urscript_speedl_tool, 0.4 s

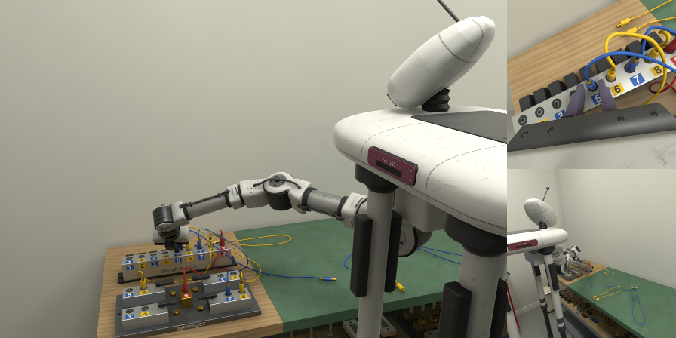R -282 681 1350, -2 75 66, 100 1 1, 26. Base. Camera 774, -1 29 96, 100 2 0

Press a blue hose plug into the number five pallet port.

speedl(in_tool([0.004, 0.001, -0.057, 0.01, -0.02, -0.02]), a=5)
rq_move(196)
set_base([0.000, 0.000, 0.000])
